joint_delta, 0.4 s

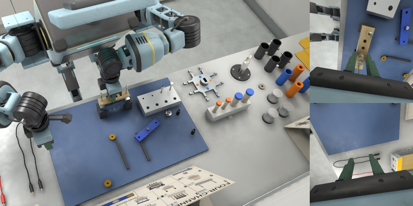R joints 148 58 -95 105 107 -102 -36, 485 -315 181, 0 0 -100, 100 -9 0, 42. L joints 146 8 -93 106 -69 85 1, 388 -37 132, 1 0 -100, 100 -9 1, 26. Torso joints 300. Base. Camera 943 -278 1066, -41 34 -85, 50 86 11

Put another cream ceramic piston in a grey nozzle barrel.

L515508519491521522490500 B500500500
